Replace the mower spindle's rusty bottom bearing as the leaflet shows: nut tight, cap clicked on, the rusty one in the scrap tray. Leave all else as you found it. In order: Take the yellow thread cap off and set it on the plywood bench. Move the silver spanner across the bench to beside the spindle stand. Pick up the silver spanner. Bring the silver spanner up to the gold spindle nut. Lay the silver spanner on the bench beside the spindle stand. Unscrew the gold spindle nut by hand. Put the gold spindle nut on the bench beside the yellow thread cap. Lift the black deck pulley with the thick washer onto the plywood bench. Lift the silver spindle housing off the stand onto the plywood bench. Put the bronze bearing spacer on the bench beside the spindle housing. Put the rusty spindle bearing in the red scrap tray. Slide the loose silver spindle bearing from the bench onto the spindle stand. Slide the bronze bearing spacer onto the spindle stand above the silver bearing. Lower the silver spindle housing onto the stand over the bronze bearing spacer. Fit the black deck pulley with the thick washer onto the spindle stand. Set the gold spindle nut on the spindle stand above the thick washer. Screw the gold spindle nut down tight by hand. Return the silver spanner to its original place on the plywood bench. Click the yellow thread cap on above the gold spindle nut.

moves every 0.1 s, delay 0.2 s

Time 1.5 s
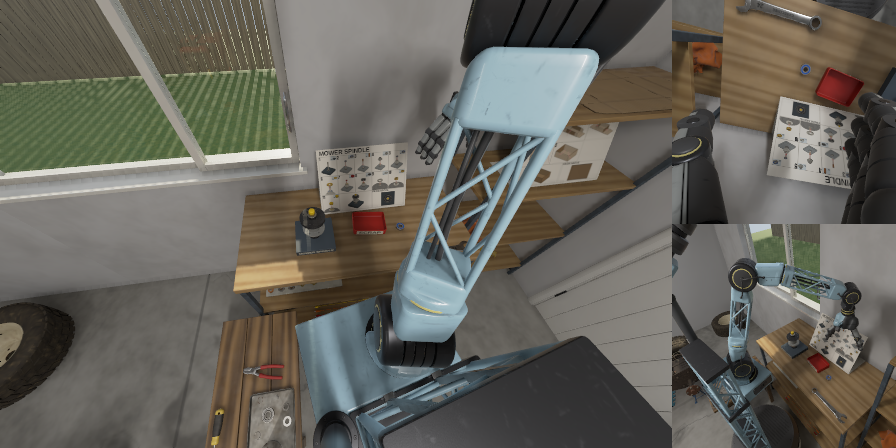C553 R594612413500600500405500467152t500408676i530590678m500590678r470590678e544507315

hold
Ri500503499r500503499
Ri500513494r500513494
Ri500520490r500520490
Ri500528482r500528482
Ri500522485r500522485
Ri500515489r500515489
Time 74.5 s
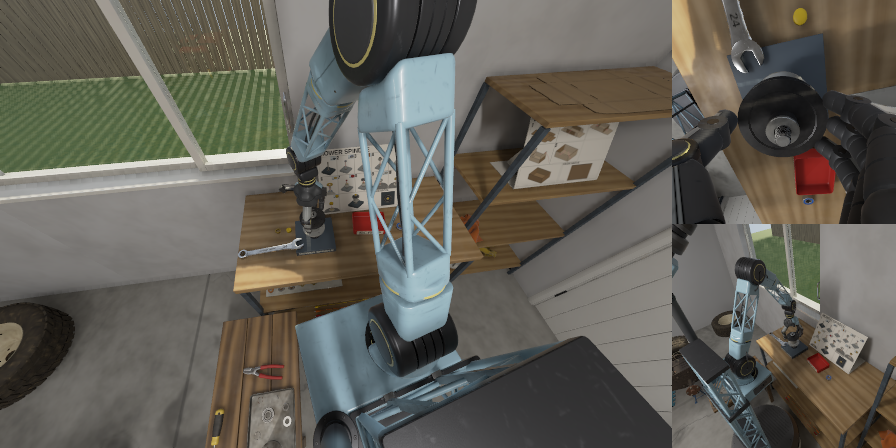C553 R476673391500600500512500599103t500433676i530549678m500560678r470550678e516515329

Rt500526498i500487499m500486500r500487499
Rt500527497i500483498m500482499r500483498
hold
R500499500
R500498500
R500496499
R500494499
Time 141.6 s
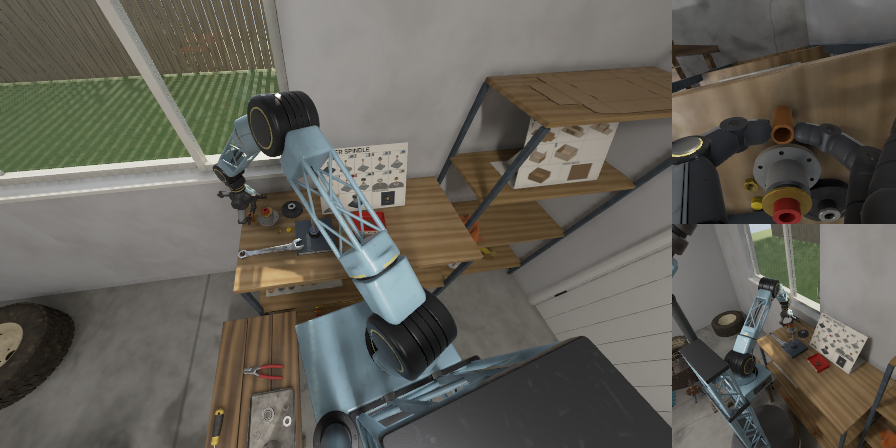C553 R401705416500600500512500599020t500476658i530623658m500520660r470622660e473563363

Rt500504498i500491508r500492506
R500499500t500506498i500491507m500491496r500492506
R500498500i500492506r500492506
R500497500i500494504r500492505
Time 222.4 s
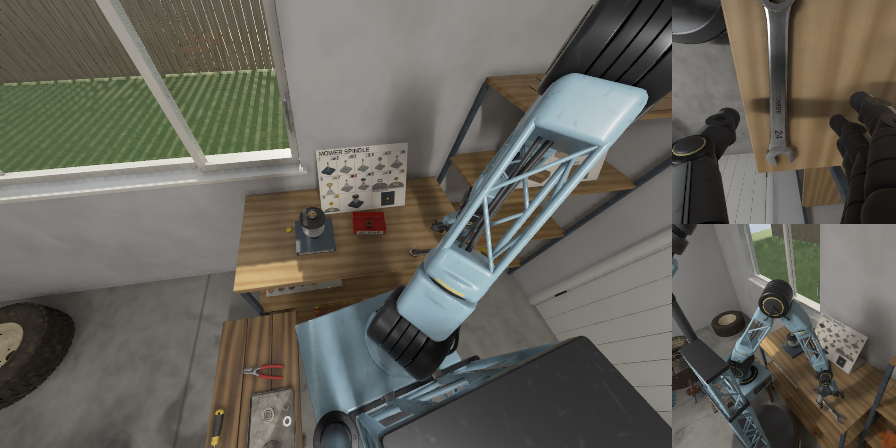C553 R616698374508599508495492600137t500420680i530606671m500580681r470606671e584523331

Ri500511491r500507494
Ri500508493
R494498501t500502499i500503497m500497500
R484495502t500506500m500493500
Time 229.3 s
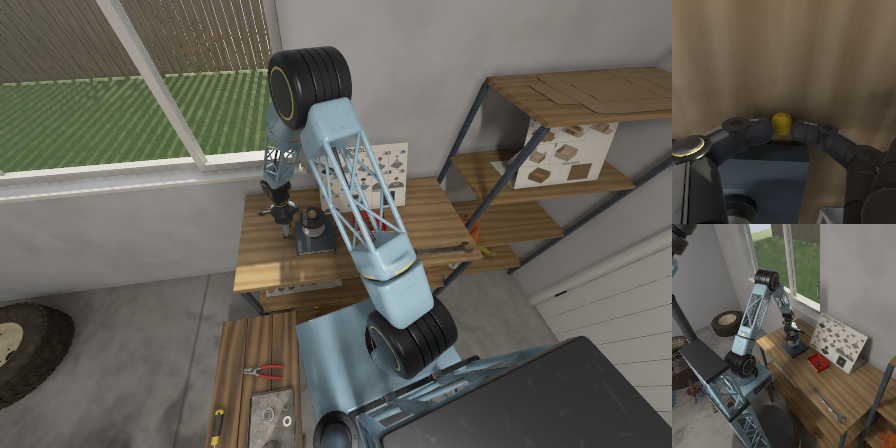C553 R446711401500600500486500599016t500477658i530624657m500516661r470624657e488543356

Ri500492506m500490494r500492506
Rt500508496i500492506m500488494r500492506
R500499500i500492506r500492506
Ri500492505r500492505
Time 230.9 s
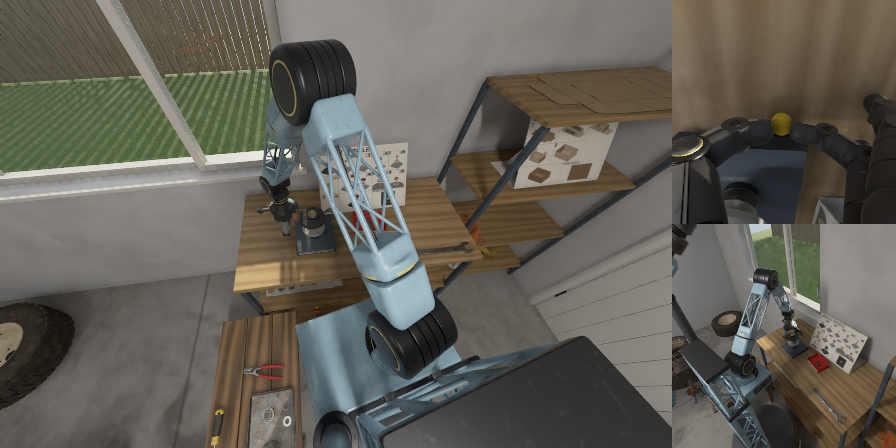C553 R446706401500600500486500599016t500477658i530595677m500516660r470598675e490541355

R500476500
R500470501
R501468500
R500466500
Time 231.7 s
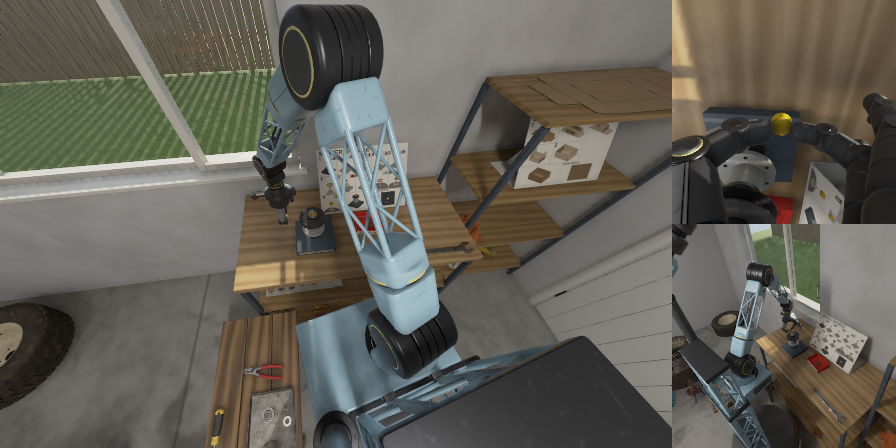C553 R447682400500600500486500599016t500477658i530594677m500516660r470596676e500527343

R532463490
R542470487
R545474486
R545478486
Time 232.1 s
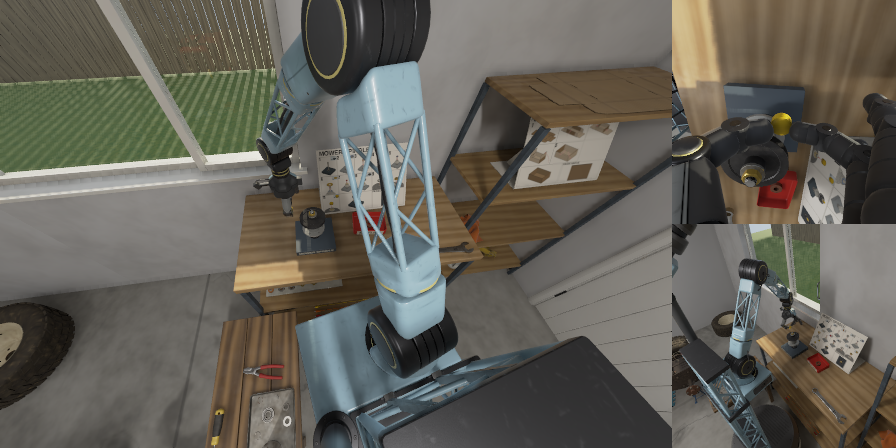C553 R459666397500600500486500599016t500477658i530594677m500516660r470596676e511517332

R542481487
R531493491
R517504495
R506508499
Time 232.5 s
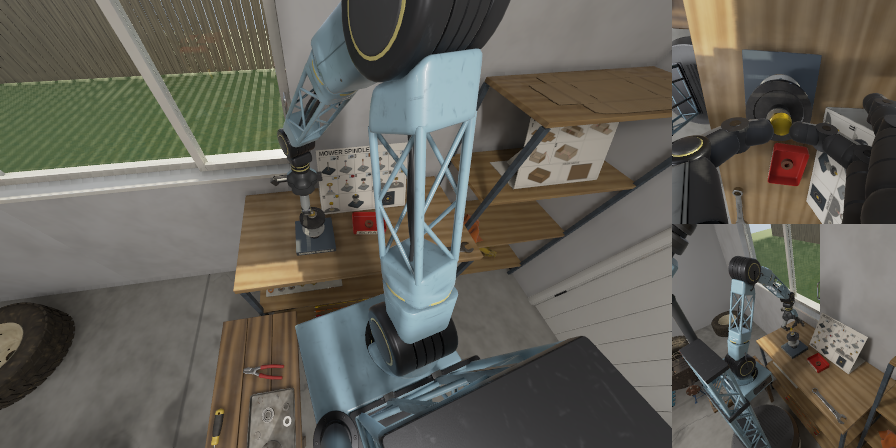C553 R474659392499600500486499599016t500477658i530594677m500516660r470596676e519511323

hold
hold
hold
R500503502500501498500
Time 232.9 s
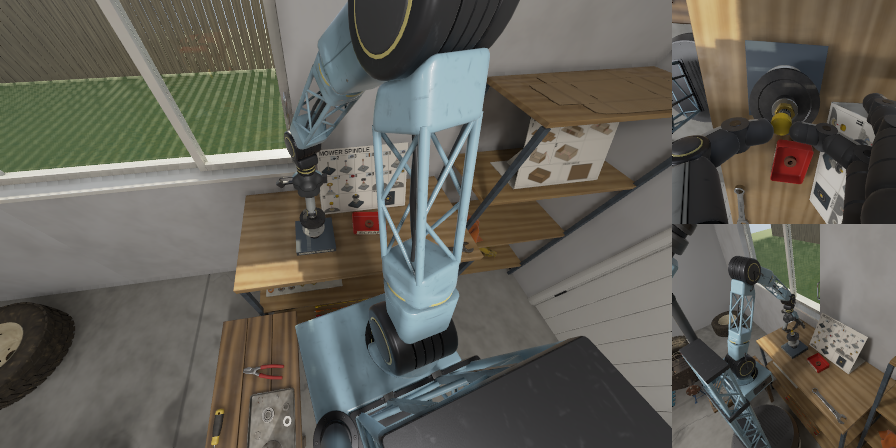C553 R477661391500600500486500599016t500477658i530594677m500516660r470596676e521510322

R500505503500501497500
R499508503
R500508501
R501508500
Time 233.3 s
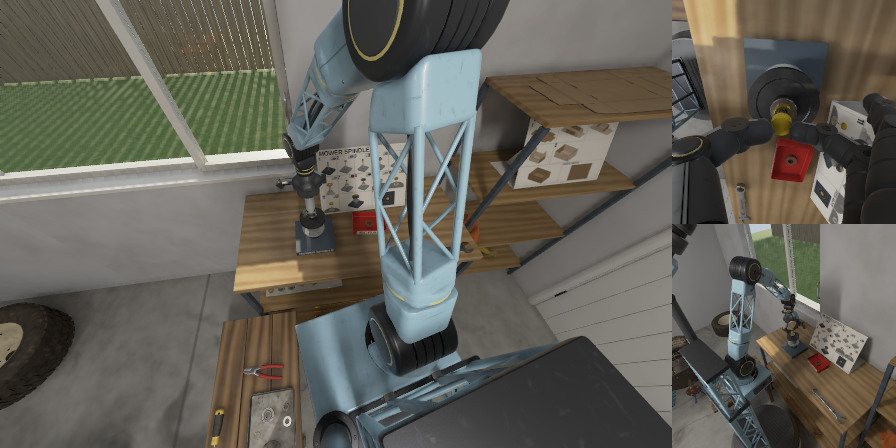C553 R477663392503600500487501599016t500477658i530594677m500516660r470596676e519512324

R500507500
R500507500
R500506500
R501506500
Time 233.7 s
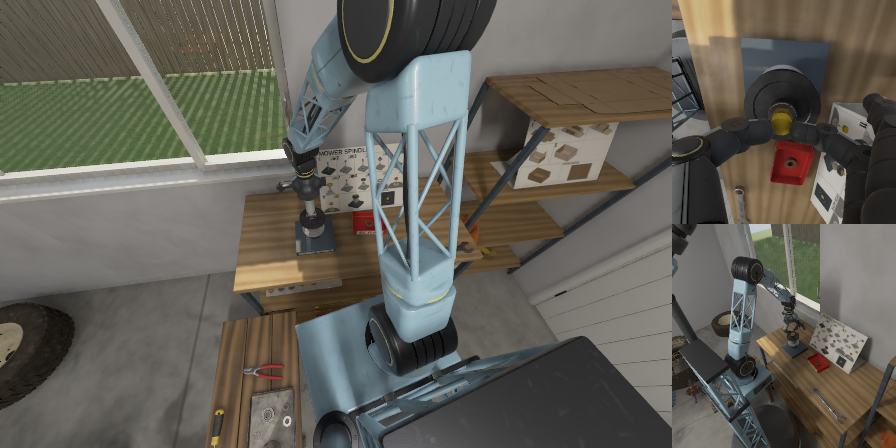C553 R477666392503600500487501599016t500477658i530594677m500516660r470596676e518512326

R500505500
R501502500
R501500500
R501498500
R501497500
R501496500
hold
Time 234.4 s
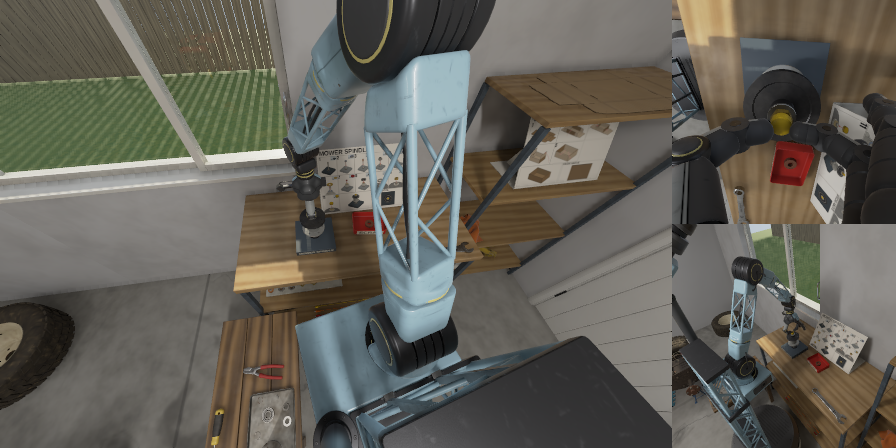C553 R477666392503600500487501599016t500477658i530594677m500516661r470596676e518512326

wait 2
R501498500t500504498m500494497
R501499500t500499500m500499500
Rm500501500
hold
R500500500t500498500m500502500
Rt500497500i500513493m500506500r500512493
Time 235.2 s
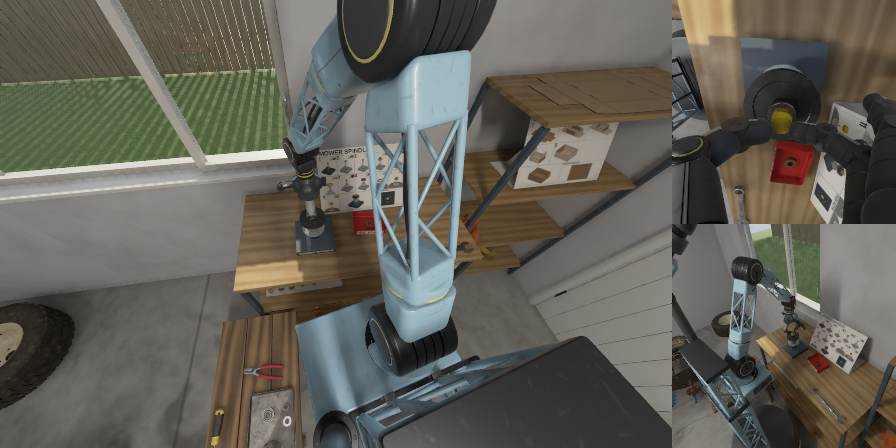C553 R477666392503600500487501599016t500477659i530594677m500516661r470596676e518512325

Rt500494499i500519490m500508499r500517490
R501499499t500492500i500523486m500510499r500519489
R503493493t500490500m500511499r500517488
R507485486t500489504i500511491m500512501r500512490
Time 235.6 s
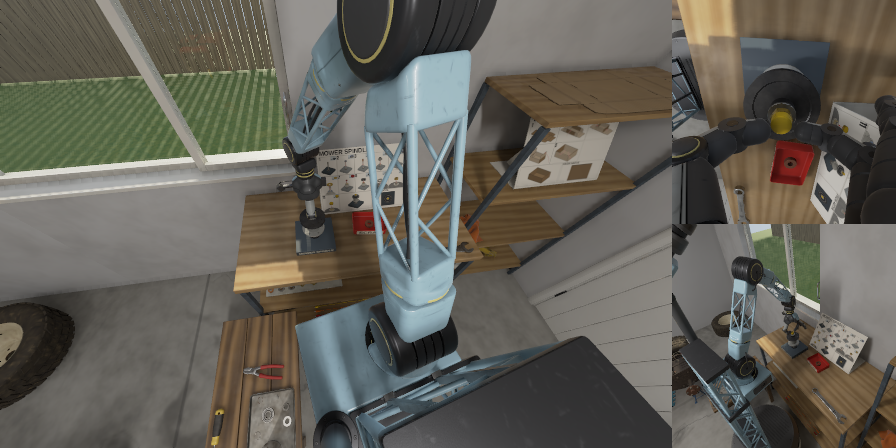C553 R477666392503600500487501599026t500473658i530609669m500522661r470608669e518512326

R512475478t500488509i500506495m500512506r500505495
R515469474t500490511i500505496m500510509r500507494
R516466471t500495506i500504497m500506507
R516466469t500499500
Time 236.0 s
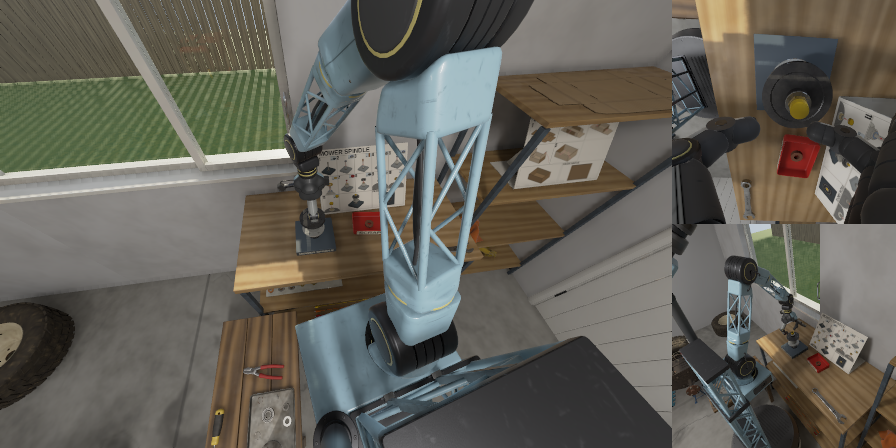C553 R480658385502600500487500599053t500460664i530622660m500536664r470617663e521509318

R516467470t500501499
R515469472t500499499
R512475478t500501499
R508482484499500499500t500501499
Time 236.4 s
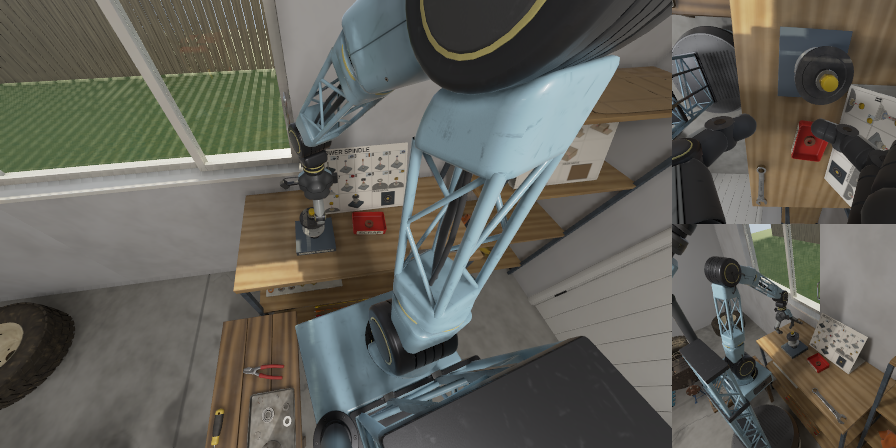C553 R487644373502600501487500599060t500457668i530624657m500541669r470624658e529503298

R504491493t500501499
R501497498
hold
R500500500
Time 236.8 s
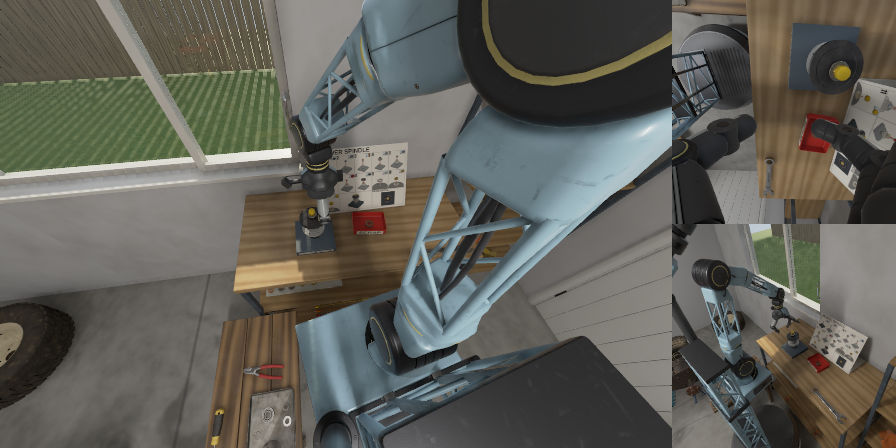C553 R490638368502600500487500599059t500458667i530624657m500540669r470624658e533501286

hold
hold
hold
hold
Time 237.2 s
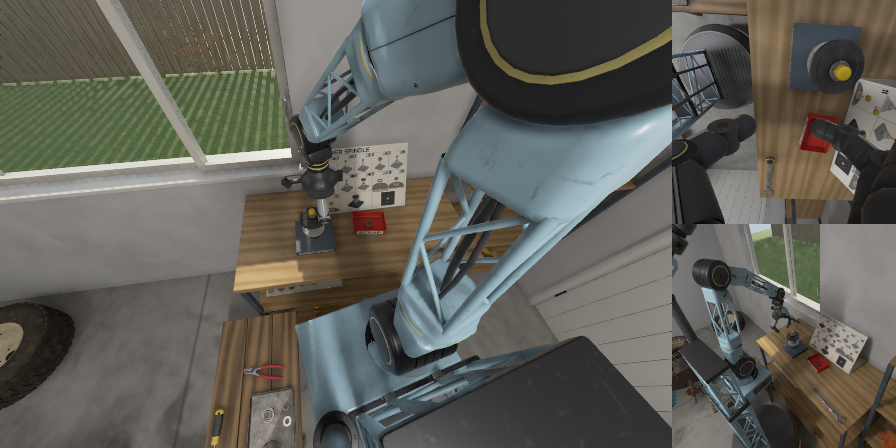C553 R490638368503600500487501599059t500458667i530624657m500540669r470624658e533501286

hold
hold
hold
hold
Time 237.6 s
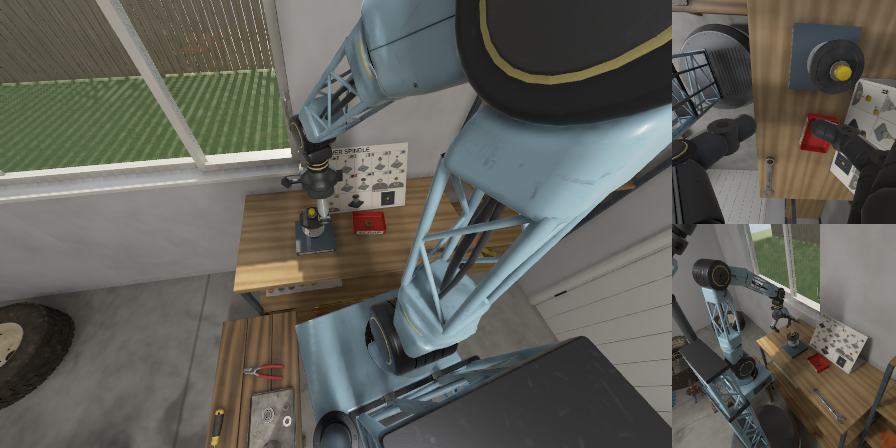C553 R490638368503600500487501599059t500458667i530624657m500540669r470624658e533501286

done
